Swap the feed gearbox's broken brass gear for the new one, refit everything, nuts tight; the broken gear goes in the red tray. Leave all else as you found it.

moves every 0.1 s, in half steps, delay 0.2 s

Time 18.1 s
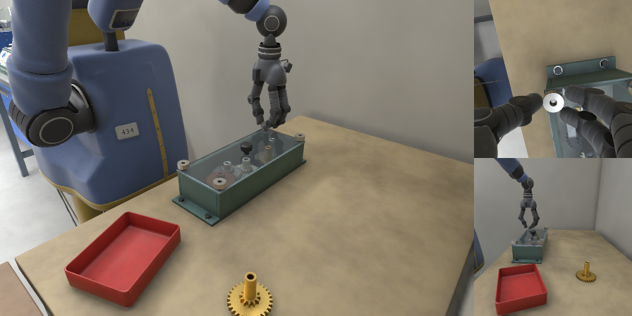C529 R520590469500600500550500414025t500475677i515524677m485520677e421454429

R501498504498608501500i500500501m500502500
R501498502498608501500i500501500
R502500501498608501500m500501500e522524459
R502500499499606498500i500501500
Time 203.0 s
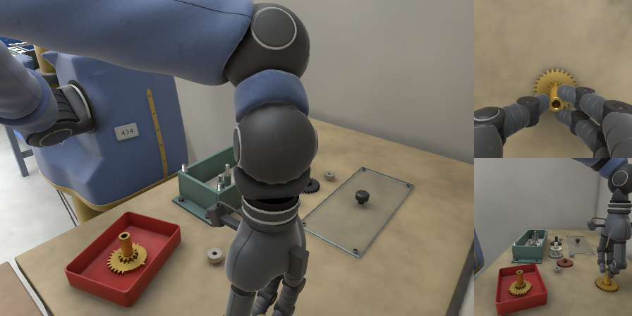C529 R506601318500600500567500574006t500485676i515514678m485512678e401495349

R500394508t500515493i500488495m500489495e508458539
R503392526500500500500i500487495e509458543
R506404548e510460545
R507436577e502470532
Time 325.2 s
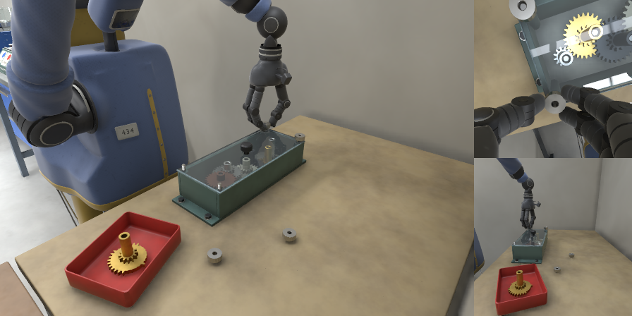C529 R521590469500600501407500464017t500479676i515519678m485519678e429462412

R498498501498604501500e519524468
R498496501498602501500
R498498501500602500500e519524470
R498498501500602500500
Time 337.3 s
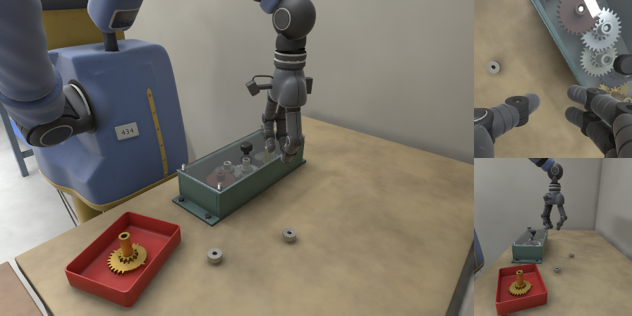C529 R524581404500600501472499596033t500472676i515527678m485527678e417475377

R508518380498430501500
R506552412498430499500e512530466
R504592453498430499500e522562432
R502602485498440499500e526568431
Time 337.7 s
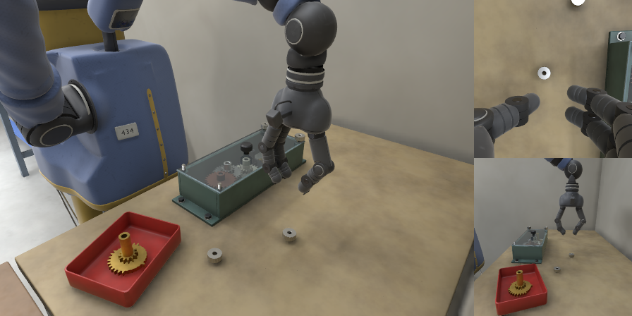C529 R525584378499600501428499570033t500472676i515527678m485527678e414474377

R502582499498454499500e522546459
R500544506498474499500
R498514507
hold
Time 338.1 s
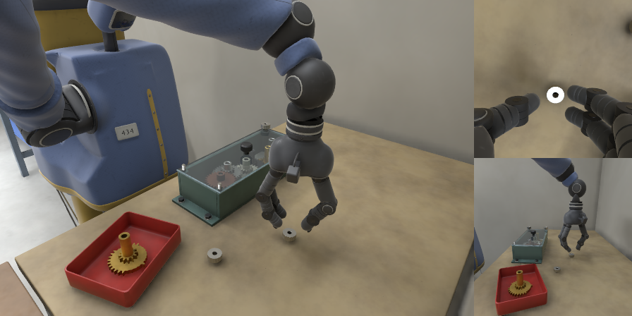C529 R526603374500600501407500537033t500472676i515527678m485527678e418485366

R501496502500500500500
R501498502
Rt500501500i500499500m500498500
R501512502t500502499m500497499
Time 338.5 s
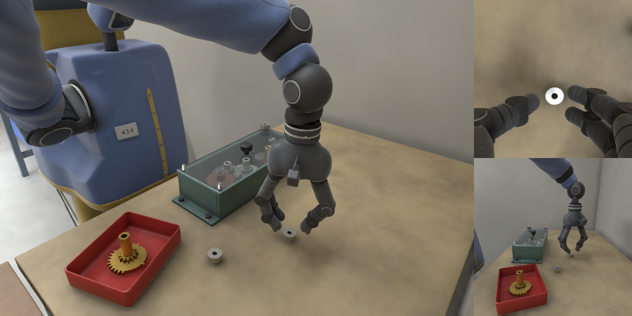C529 R526604374500600500406500535033t500472676i515527678m485527678e418485365

R501528502t500501500i500500501m500499500
R501532502t500508500i500492500m500495500
R501522502t500509500i500490500
R501508504t500504500i500495500m500495500
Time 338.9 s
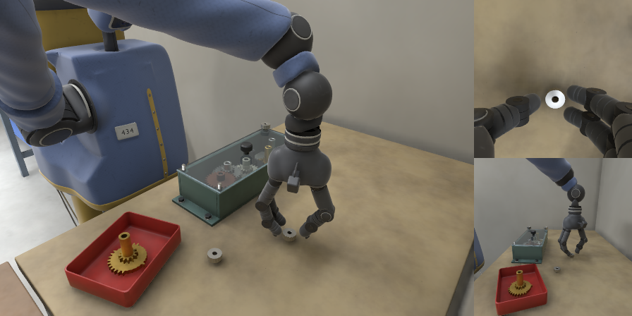C529 R526608374500600500406500535030t500473676i515527678m485525678e419487364

Rt500499500m500495500
R499500504t500503499i500497499m500497499
R501502502t500508497i500494498m500495498
Rt500510497i500494498
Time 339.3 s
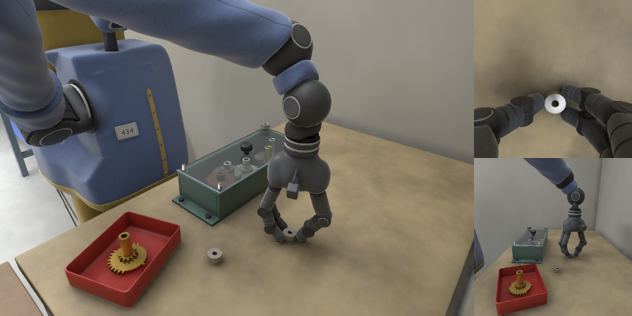C529 R526610375500600500406500535020t500478677i515520678m485521679e420488363

Rt500510497i500494498m500494498
R499500502t500510497i500493498m500493498
Rt500510496i500492497m500492497
hold
R499488502500492500500
R499470502500482500500m500493498
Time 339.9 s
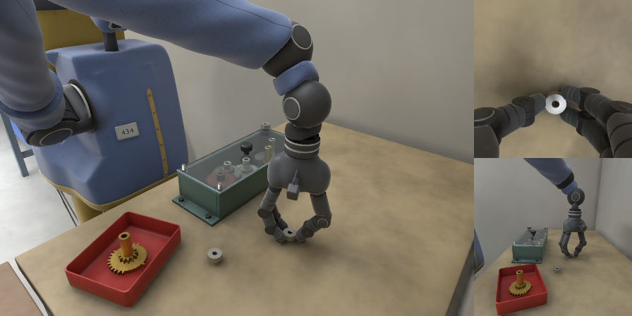C529 R526610374500600500406500535017t500480676i515519678m485520678e420489363

R501444502500458500500t500508497i500494498m500495498
R501424504500432500500t500507498i500495499m500496499e488450551
R501414504500414500500t500508497i500494498m500494498e486440564
R497410505500408500500t500509497i500493498m500493498e485440568
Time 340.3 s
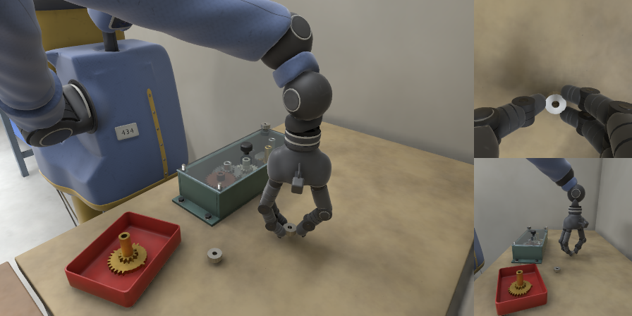C529 R526605374500600500402500521017t500480676i515519678m485520678e419485366

R486418510500408500500t500510496i500492497m500492497
R468428519500408500500
R445450529501408502500t500510496i500491497e447468520
R430468535501408502500e437498473
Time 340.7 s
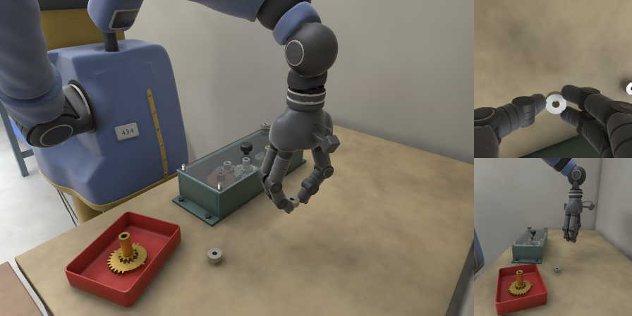C529 R525588375500600500409500458017t500480676i515519678m485521678e414472379

R425486538501408502500e437524434
R423494539501406502500e442540418
R424498540501406502500e441530441
R424498540501408502500
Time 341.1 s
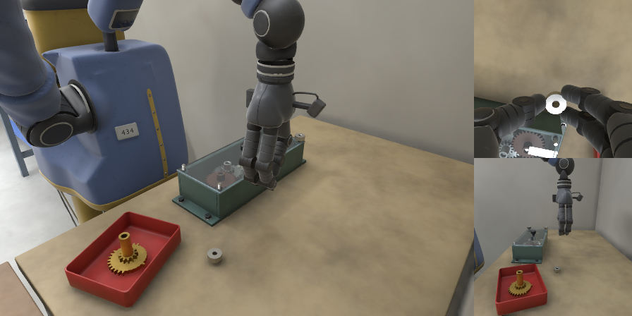C529 R512580381500600500455500411017t500480676i515519678m485521678e400469376

R426504542501408502500
R431512538501410502500
R451526525501428504500
R478532512503450503500e492504494
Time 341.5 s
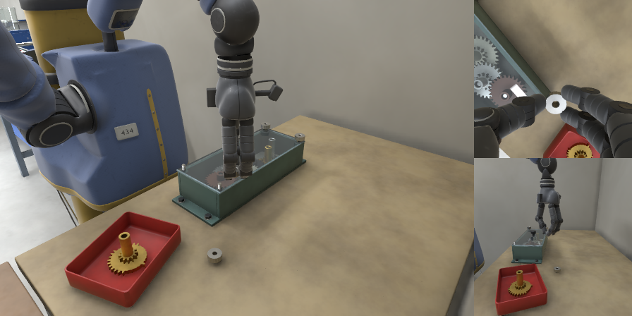C529 R496581389501600499521499402017t500480676i515519678m485521678e387471370

R497526505502474501500
hold
Rt500510497i500492497m500492498
R499496502500500500500t500507498i500494498m500495499
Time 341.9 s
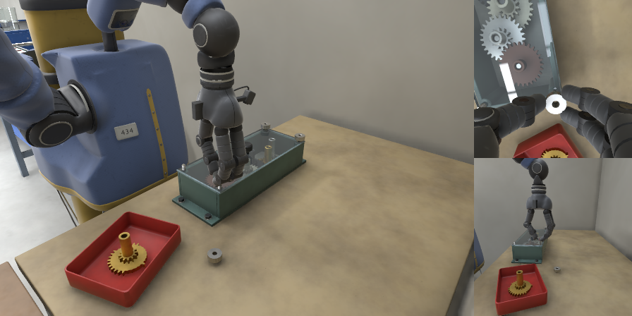C529 R490586392500600500556500417017t500480676i515519678m485521678e383471369

hold
hold
R501498504m500494498
R499500504
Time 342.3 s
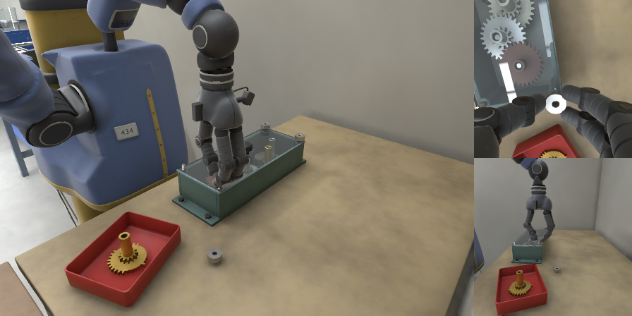C529 R489587392500600500557500418018t500480676i515519678m485521678e383472369

R499504504
R499508502
R501510502
R501508502
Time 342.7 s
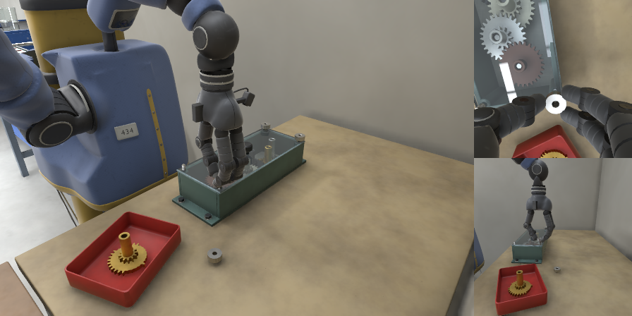C529 R489588393500600500557500418018t500480676i515519678m485521678e383472369

R499508504
R499508504
R501498502t500509497i500493498m500494498
R501496502t500510497m500493498
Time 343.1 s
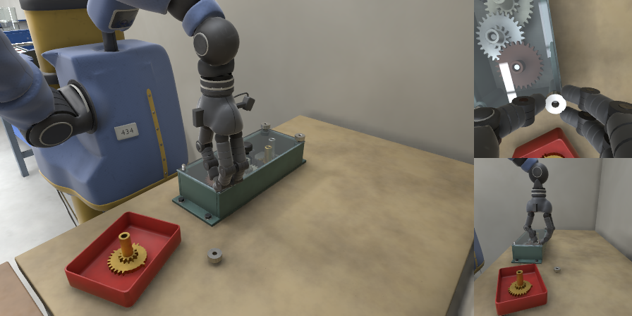C529 R490590393500600500557500418018t500480676i515519678m485520678e384473368

hold
Rt500510496
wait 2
R501498504498540501500t500508497m500494499
R501498504498580501500t500507497i500495498m500495499
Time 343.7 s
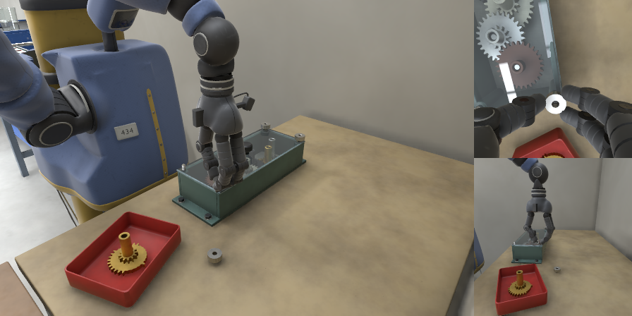C529 R490590393500600500557500418017t500480676i515519678m485520678e384473368

R502498501500598500500i500494498e505518478
R502498501499598498500t500509497i500493498m500494498
R501498502498600499500t500511496i500492497m500493497
R502498501498600501500e507518480
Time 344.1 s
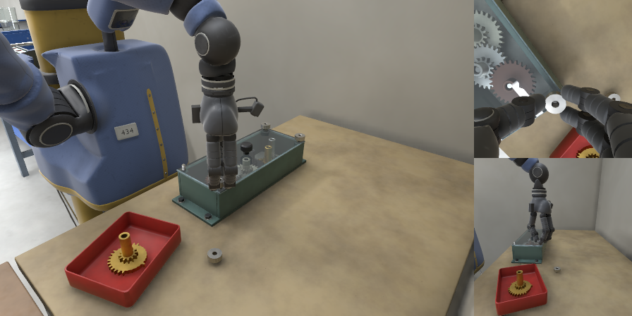C529 R490590393500600500506500400018t500480676i515519678m485520678e385475365

R502498501500600500500
R501498502500598500500m500493498e504518483
R501498502500600500500
R501498502498600501500
